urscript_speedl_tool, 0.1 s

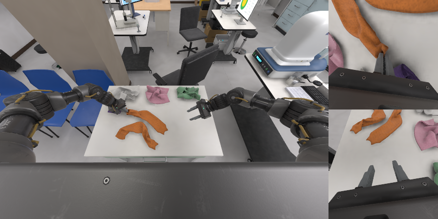R 177 645 363, -72 69 -3, -21 -17 96, 50. L -295 715 440, 32 94 14, -89 34 -31, 3. Base. Camera 1553, 0 85 53, 100 0 0

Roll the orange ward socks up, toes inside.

speedl(in_tool([0.000, 0.000, 0.000, 0.00, 0.00, 0.00]), a=5) # right
rq_move(138) # right
speedl(in_tool([0.012, -0.026, -0.031, 0.01, -0.02, -0.73]), a=5) # left
rq_move(250) # left
set_base([0.000, 0.000, 0.00])
